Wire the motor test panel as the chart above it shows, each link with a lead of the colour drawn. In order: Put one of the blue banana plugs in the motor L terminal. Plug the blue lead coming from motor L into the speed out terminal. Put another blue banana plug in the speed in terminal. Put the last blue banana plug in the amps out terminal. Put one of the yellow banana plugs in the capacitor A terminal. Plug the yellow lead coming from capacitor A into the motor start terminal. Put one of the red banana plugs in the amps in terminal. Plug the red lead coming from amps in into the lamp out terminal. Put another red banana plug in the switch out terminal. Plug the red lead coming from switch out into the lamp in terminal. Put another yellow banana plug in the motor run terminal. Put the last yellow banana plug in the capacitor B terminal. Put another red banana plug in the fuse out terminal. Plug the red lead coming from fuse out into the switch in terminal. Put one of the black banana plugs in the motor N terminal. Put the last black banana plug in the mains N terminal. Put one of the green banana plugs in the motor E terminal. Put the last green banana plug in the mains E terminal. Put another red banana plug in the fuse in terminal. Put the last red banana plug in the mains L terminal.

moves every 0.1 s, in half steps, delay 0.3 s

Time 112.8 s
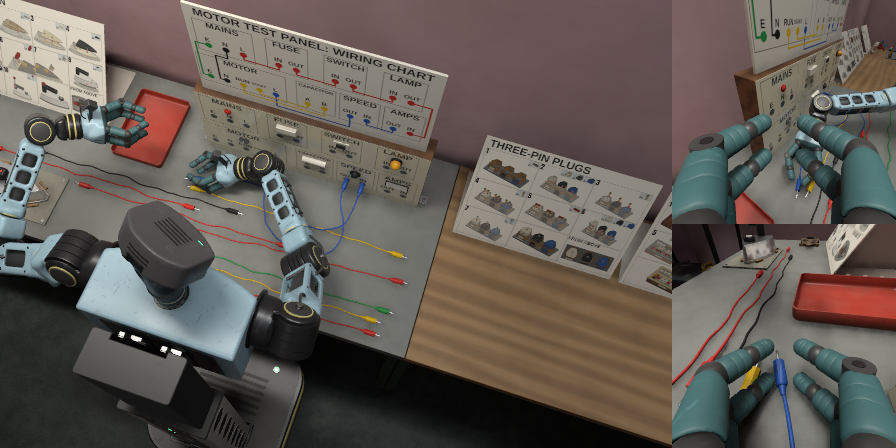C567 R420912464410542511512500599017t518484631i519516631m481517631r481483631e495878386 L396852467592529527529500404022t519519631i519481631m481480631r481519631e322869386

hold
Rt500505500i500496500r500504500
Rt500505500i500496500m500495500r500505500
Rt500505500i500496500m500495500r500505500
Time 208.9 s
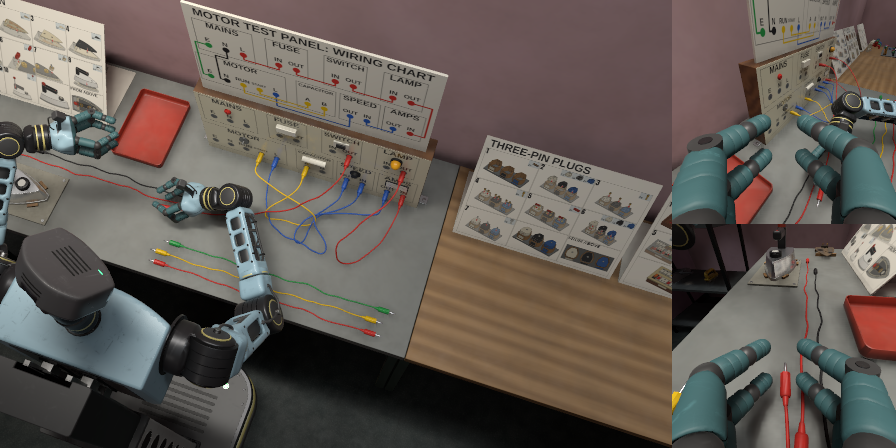C567 R401906440411542515517500599022t518481631i519519631m481519631r481481631e468888357 L380852459592529527529500404023t519519631i519480631m481481631r481519631e306884390

hold
R502498497
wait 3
R503512499m500499500
R503526499t500507498i500490497m500489497r500510497
R503530499t500503500i500497500m500497500r500502500
R502526497t500510497i500485495m500485495r500514495
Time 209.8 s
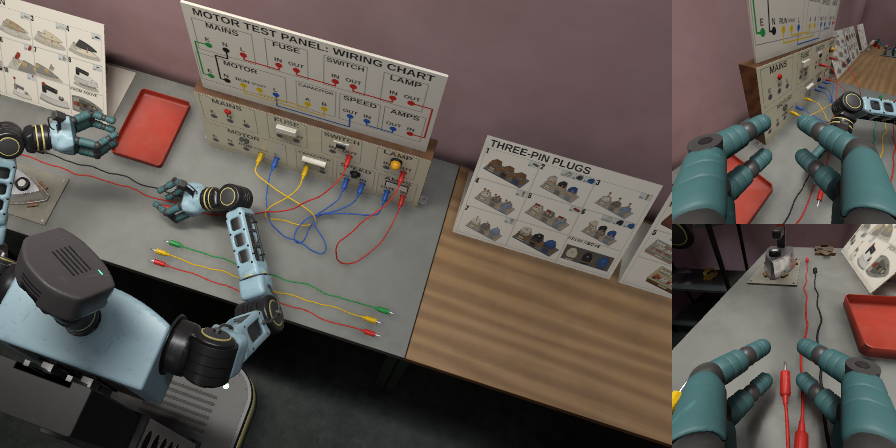C567 R402906440411542516517500599022t518481631i519519631m481519631r481481631e468888357 L380852459592529527528500404023t519519631i519480631m481481631r481519631e306884390

R502514494t500498501i500502501m500502501r500498501
R499506490t500498501m500504501
R499504490r500494503
R499506490
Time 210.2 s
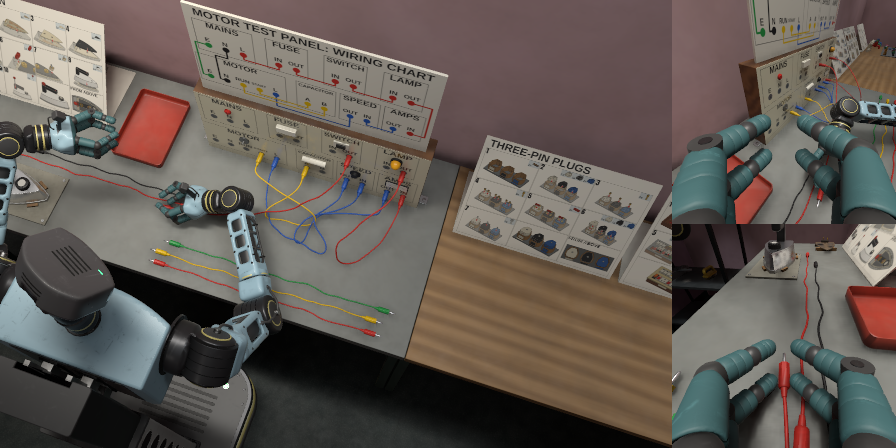C567 R402911440411542515517500599008t518487629i519511629m481511629r481488629e467888357 L380852459592529527528500404023t519519631i519480631m481481631r481519631e306884390

R500508493i500502501
R501508496
hold
hold
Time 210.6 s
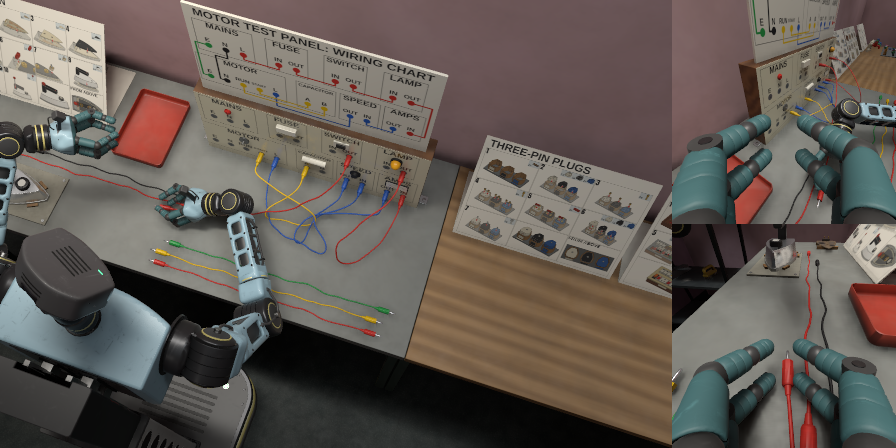C567 R402912439411542516517500599016t518484631i519516631m481517631r481484631e468889356 L380852459592529527528500404023t519519631i519480631m481481631r481519631e306884390

hold
Rt500505500i500495500m500496500r500505500
hold
Rt500505500i500495500m500495500r500506500
Rt500505500i500495500m500495500r500507499
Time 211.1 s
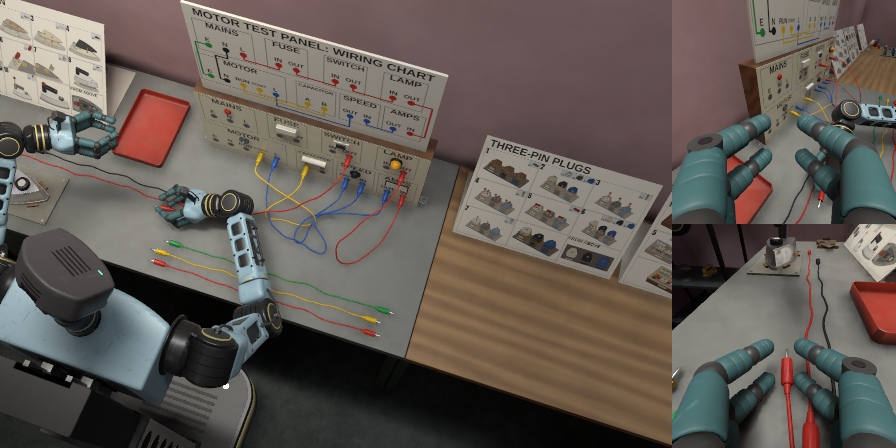C567 R402913439411542516517500599017t518484631i519517631m481517631r481483631e467889355 L380852459592529527528500404023t519519631i519480631m481481631r481519631e306884390

Rt500505500i500495500m500495500r500507499
Rt500505500i500495500m500499500r500503499
Rt500505500i500495500m500501500
Rt500505500i500495500r500502499
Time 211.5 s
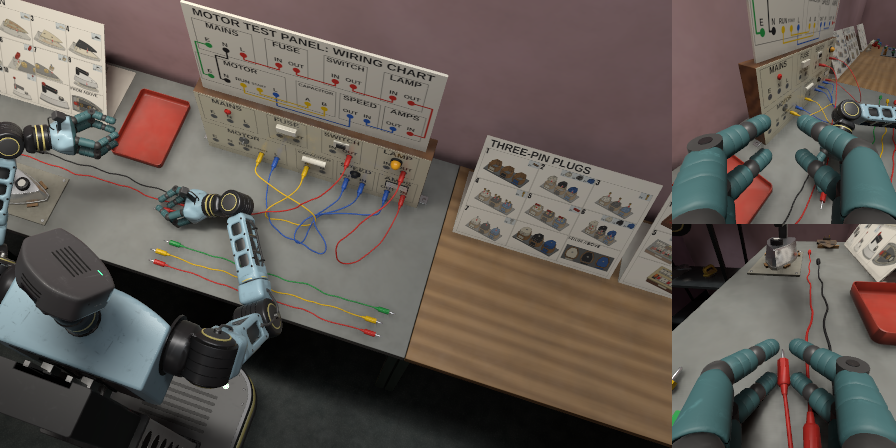C567 R402913439411542515517500599006t518489631i519512631m481513631r481486632e467889355 L380852459592529527528500404023t519519631i519480631m481481631r481519631e306884390

Rt500497500i500502500m500496500r500505499
Rm500495499
Rm500494499r500507498
Rr500507498
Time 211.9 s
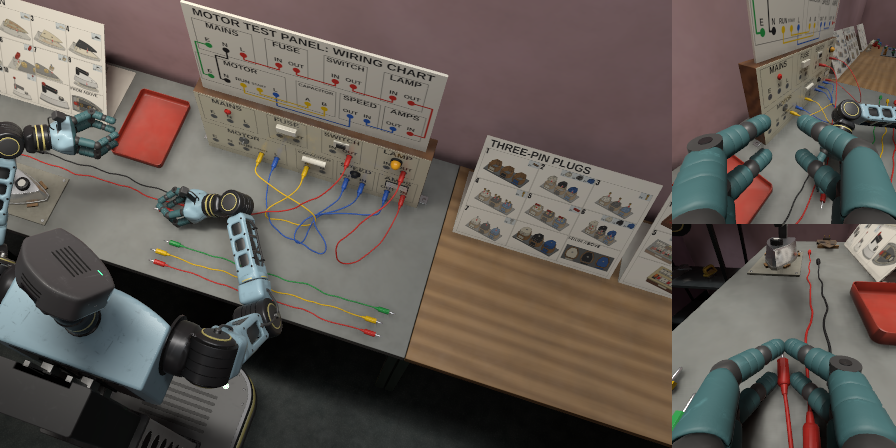C567 R402913439411542515517500599000t518494631i519508632m481513632r481486632e467889355 L380852459592529527528500404023t519519631i519480631m481481631r481519631e306884390

Rm500494499r500508498
Rm500494498r500509497
Rm500493498
Rr500510497
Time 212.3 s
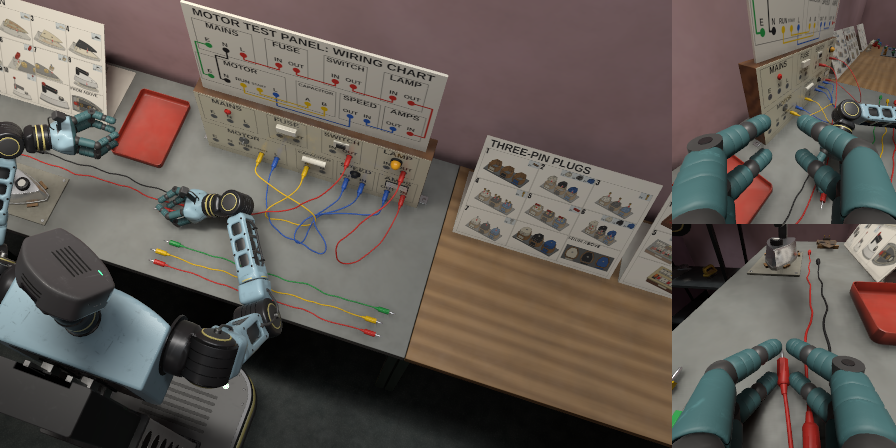C567 R402913439411542516517500599002t518491631i519510631m481512632r481486632e467889355 L380852459592529527528500404023t519519631i519480631m481481631r481519631e306884390

Rr500510496
Rm500492497r500511496
R504492498
R508474496r500512496
R526446493503504499500m500491496r500512495
R555422489506514499500m500490496
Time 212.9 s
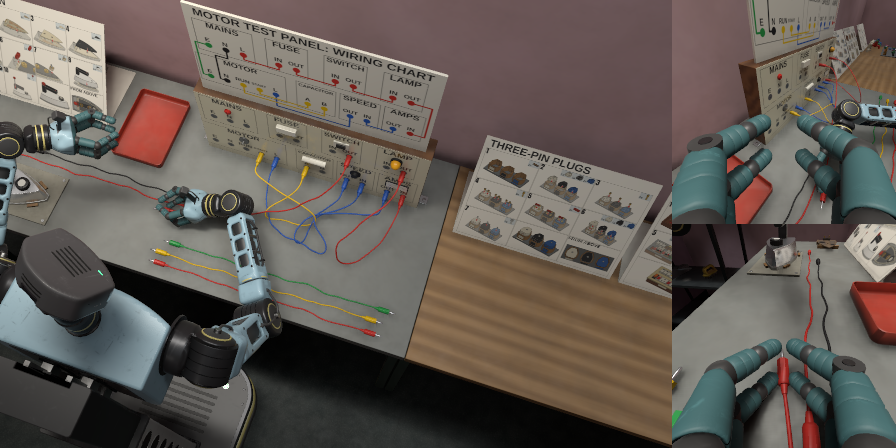C567 R402912439411542516517500599003t518490631i519510631m481512632r481487632e467889355 L380852459592529527528500404023t519519631i519480631m481481631r481519631e306884390

R584414481510526499500r500512495
R606418477514536500500
R617428474519544500500m500489495r500513494
R625436474520548499500m500488495
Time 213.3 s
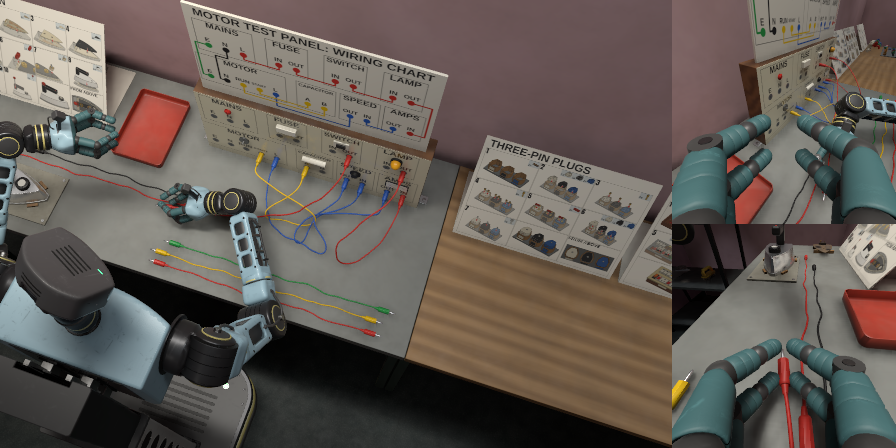C567 R406905439412543519520499598003t518490631i519510631m481512632r481488632e471889353 L380852459592529527528500404023t519519631i519480631m481481631r481519631e306884390

R625444474519550496500
R626448475519550496500m500487495r500513494
R626454475519550493500m500486494
R627456478520550492500r500514494
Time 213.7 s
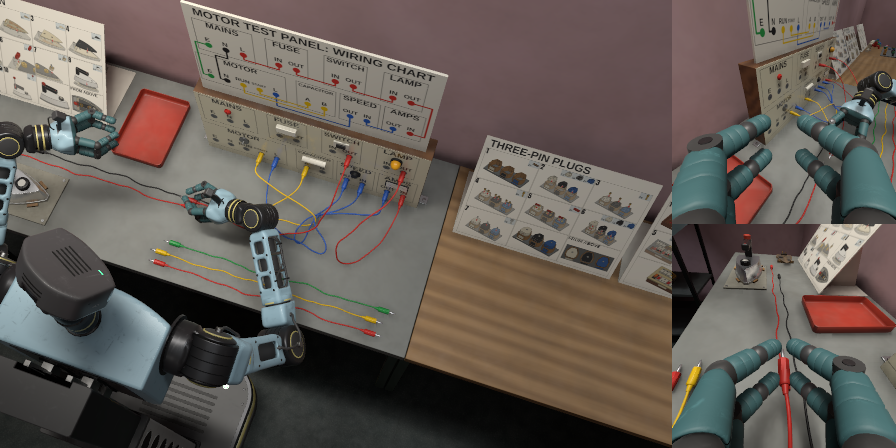C567 R425892435420540544543489589003t518490631i519510631m481513632r481489632e482890338 L380852459592529527528500404023t519519631i519480631m481481631r481519631e306884390

R629460479518552490500m500485494r500514493e511490418
R629462479518552488500e499494425
R627464481516554487500m500485493r500515493
R628466484514554485500m500484493
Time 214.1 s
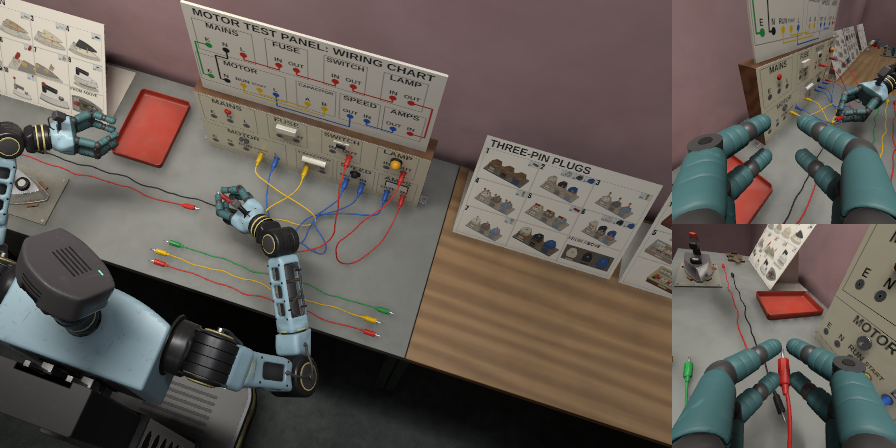C567 R448884432438537570567478571003t518490631i519510631m481512632r481489632e489888322 L380852459592529527528500404023t519519631i519480631m481481631r481519631e306884390

R630470485513554484500
R631470486514554483500m500484493r500516493
R632472489512556482500m500483493
R631474490510556481500m500483493
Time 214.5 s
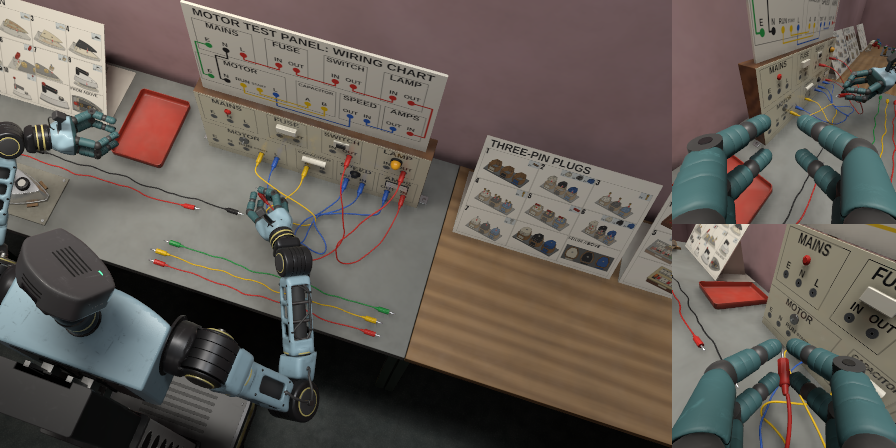C567 R470877430466533588583467545003t518490631i519510631m481512632r481489631e489887310 L380852459592529527528500404023t519519631i519480631m481481631r481519631e306884390

R633478494508556481500m500482492r500517492
R634480497506556480500
R635484503503556481500
R634488507503554481500m500481492r500518492
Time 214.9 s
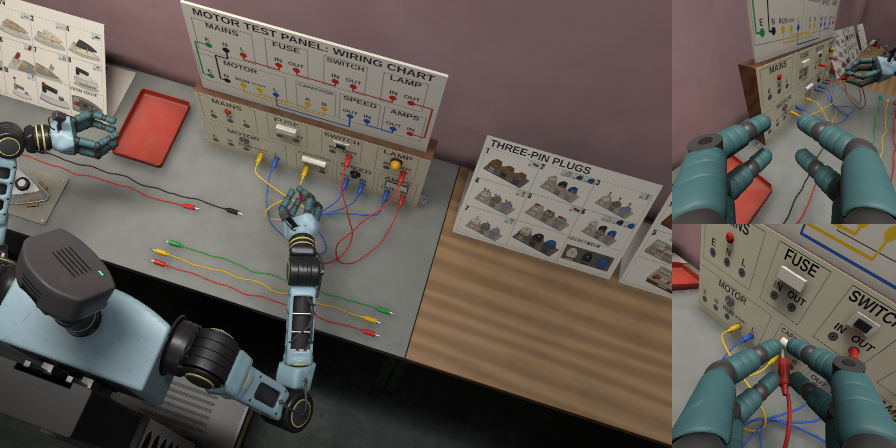C567 R491873429494528596588457519003t518490631i519510631m481512632r481489631e485889307 L380852459592529527528500404023t519519631i519480631m481481631r481519631e306884390

R630496516502548482500m500481491
R621504524502536487500
R597512531500524493500m500481491r500519491
R565516528m500480491
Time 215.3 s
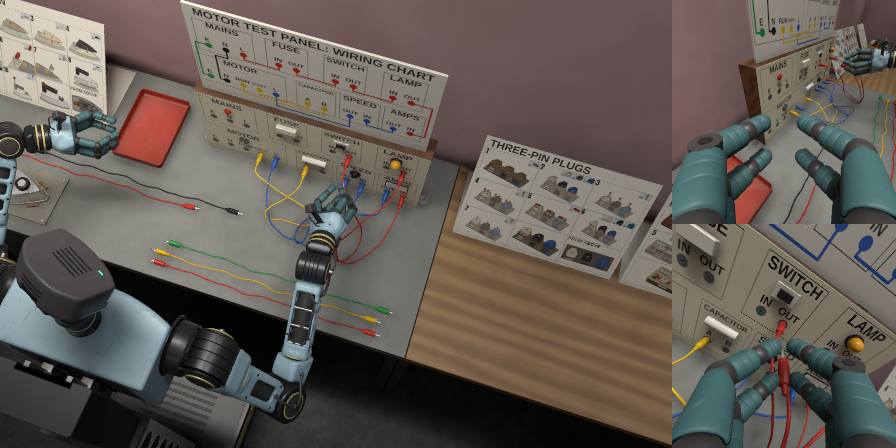C567 R517869429531524592583446486003t518490631i519510631m481512632r481489631e481893314 L380852459592529527529500404023t519519631i519480631m481481631r481519631e306884390

R535514523
R514510512m500480490r500520491
hold
Rm500479490r500520490
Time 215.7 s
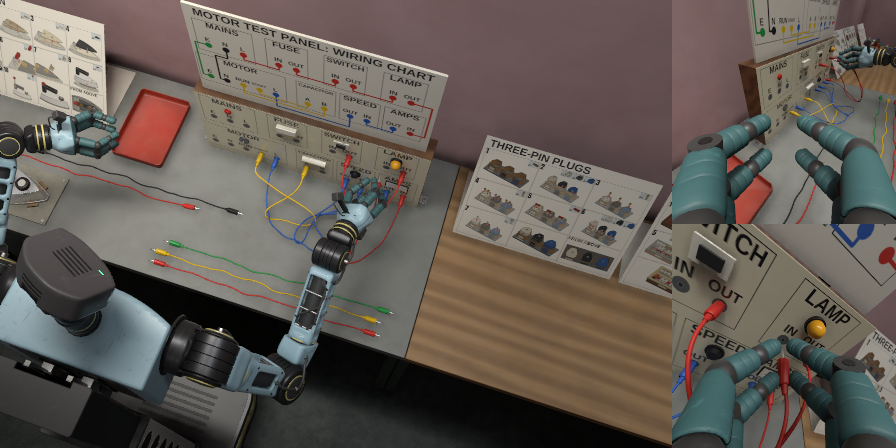C567 R535870434546521586577442473003t518490631i519510631m481512632r481488632e482893324 L380852459592529527529500404023t519519631i519480631m481481631r481519631e306884390

Rr500521490
hold
Rm500479490
R498498499m500478489r500522489
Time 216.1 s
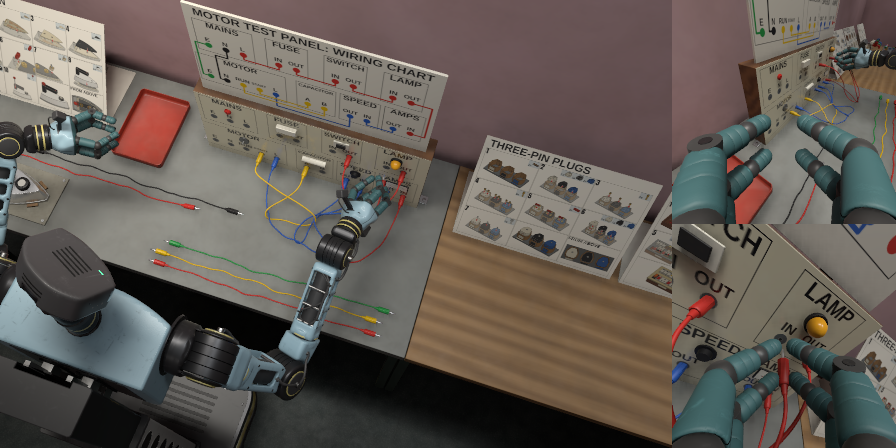C567 R537872436547521586576441472003t518490631i519510631m481511632r481488632e482892326 L380852459592529527528500404023t519519631i519480631m481481631r481519631e306884390

hold
R497498498r500523489
hold
Rm500477489
Rm500477488r500523488
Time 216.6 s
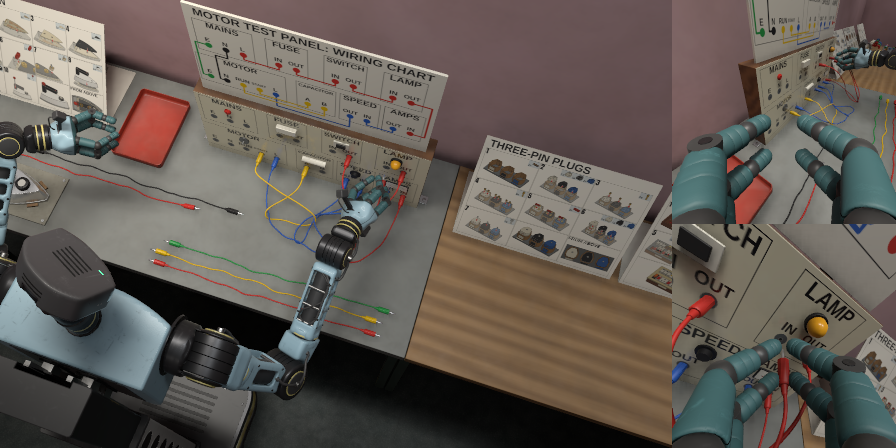C567 R537872436547521586576441472003t518490631i519510631m481511632r481488632e482892326 L380852459592529527528500404023t519519631i519480631m481481631r481519631e306884390

Rr500524488
R500500500
R503500507498500499500m500476488
R506502516m500476487r500525487
R508502524
R508502527497500501500
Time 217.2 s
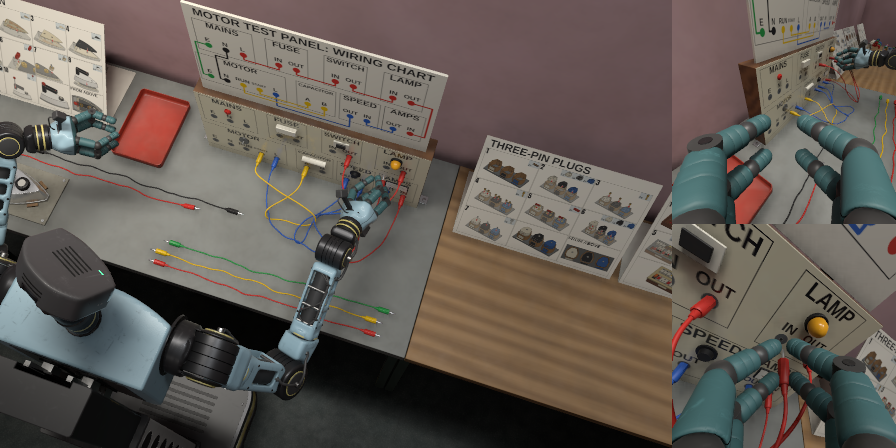C567 R537872436547521586576441472003t518490631i519510631m481511632r481488632e482893326 L380852459592529527528500404023t519519631i519480631m481481631r481519631e306884390

R506498523m500475487
R505498515r500526486
R501496510
R499494509
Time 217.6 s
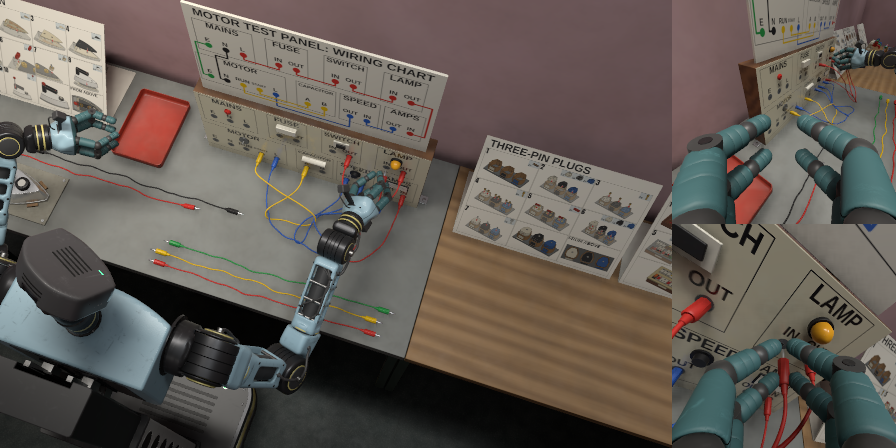C567 R538872440547522585576441473003t518490631i519510631m481511632r481488632e483892329 L380852459592529527529500404023t519519631i519480631m481481631r481519631e306884390

R499494509m500474486r500527486
R498494511
Rr500527485
hold
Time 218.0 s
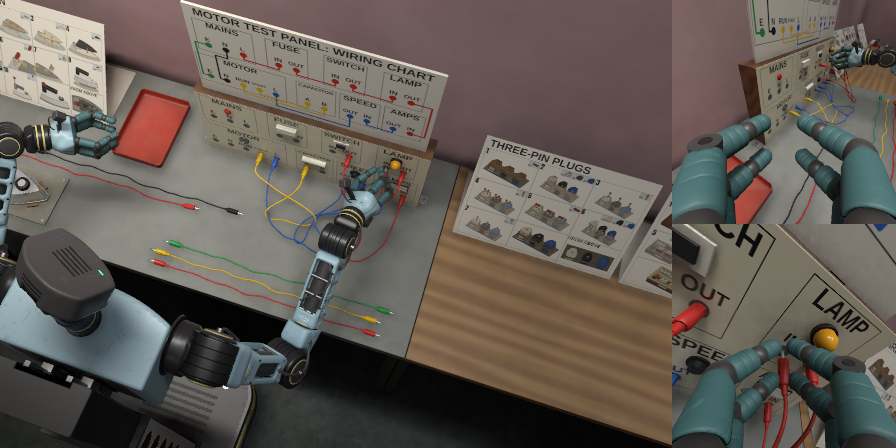C567 R539872442547523585576441473003t518490631i519510631m481511632r481489632e483891332 L380852459592529527528500404023t519519631i519480631m481481631r481519631e306884390

hold
Rm500473486r500528485
Rm500473485
Rr500528484
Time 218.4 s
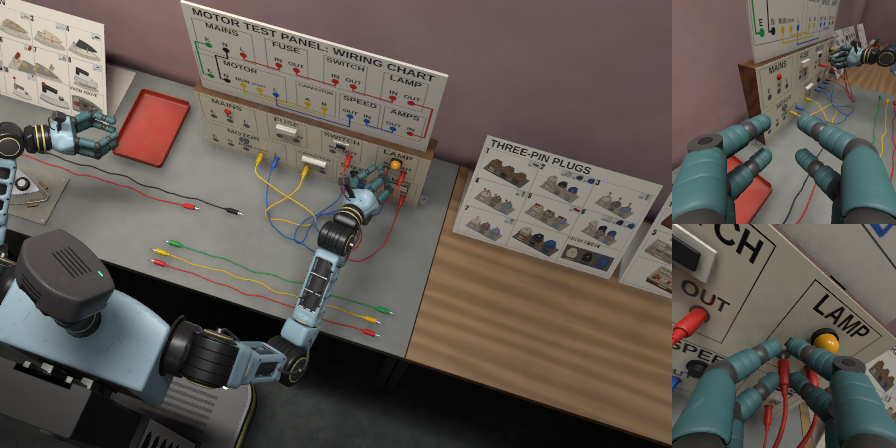C567 R538871443548523585576441473003t518490631i519510631m481511632r481489632e483891333 L380852459592529527528500404023t519519631i519480631m481481631r481519631e306884390

R502498508
R502498511m500472485r500529484
R502496511
R504498512m500472485
R506500516m500472484r500529483
R505500518r500530483
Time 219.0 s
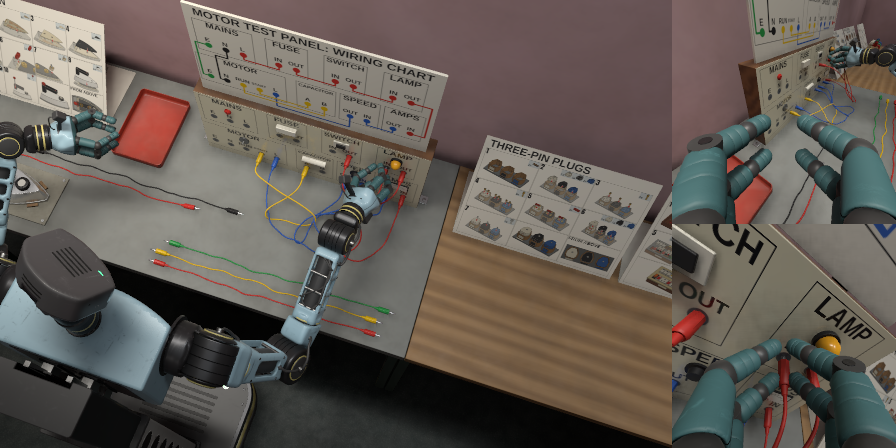C567 R539871444548523585576441473003t518490631i519510631m481511631r481489632e483891334 L380852459592529527528500404023t519519631i519480631m481481631r481519631e306884390

R508500520m500471484
R509502523
hold
Rm500471484
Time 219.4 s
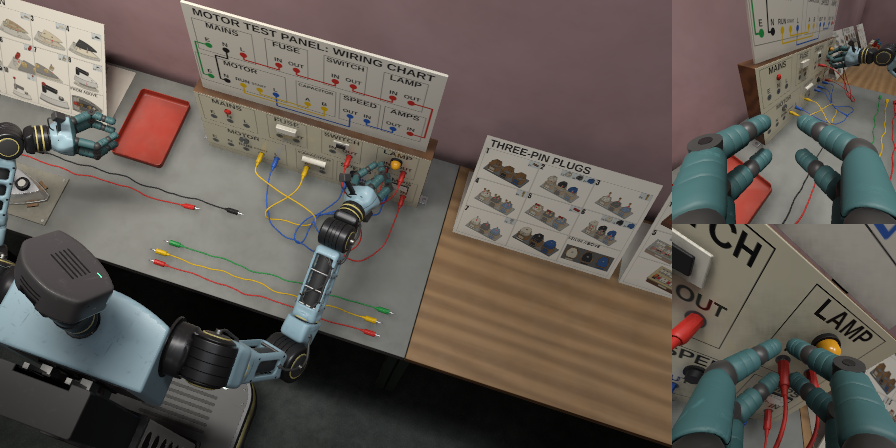C567 R539871445548523585576441473003t518490631i519510631m481511631r481489631e483890335 L380851458592529527528501404023t519519631i519480631m481481631r481519631e306884390

Rr500531483
Rm500471483r500531482
hold
R507502512m500470483
R504500505r500532482
R501500498501500498500t500494500i500506500m500475485r500526484
R501500498t500484500i500516500m500487489r500515488
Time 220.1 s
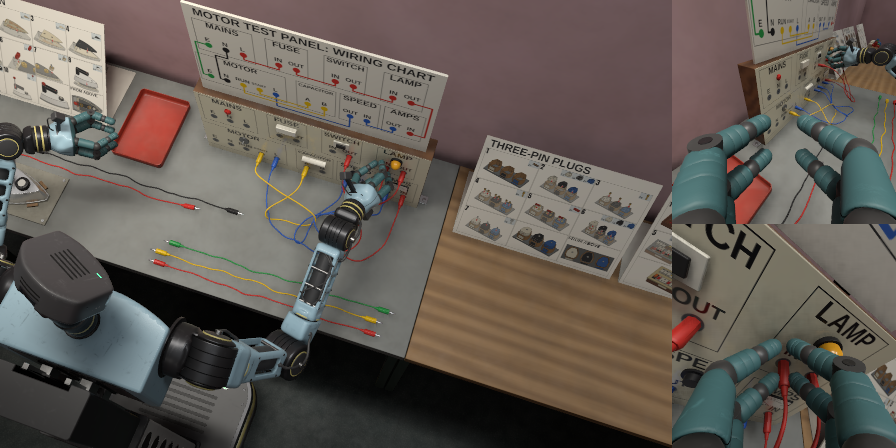C567 R539871446548524585576441473003t518490631i519510631m481511631r481489631e484890337 L380851458592529527528501404023t519519631i519480631m481481631r481519631e306884390

R500500500m500489490r500513489
R500498500500498500500m500492491r500510490
Rt500494500m500494493r500508492
R498496496500500500500t500495500m500496495r500505494
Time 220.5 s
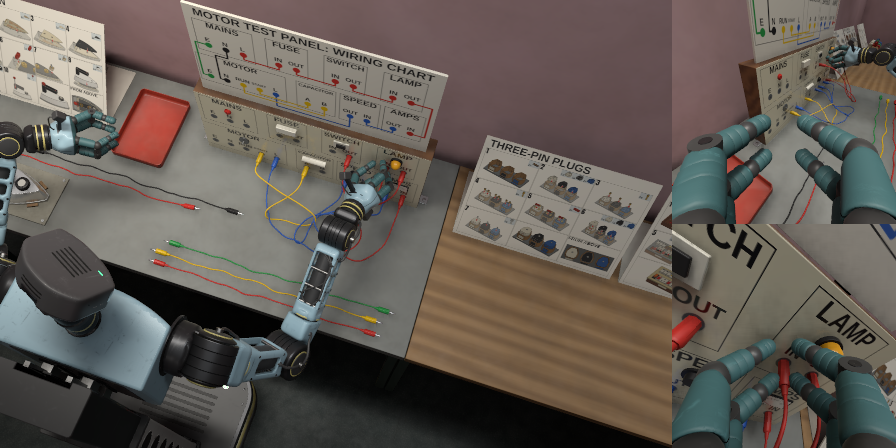C567 R539871446548524584576441473020t518481631i519518632m481512630r481489630e483890336 L380852459592529527529500404023t519519631i519480631m481481631r481519631e306884390

Rt500495500m500498497r500503496
Rt500495501i500502500m500500499r500501499
Rm500503501r500498500 L501500496
R499498494t500500501m500505503r500496502 L510506492
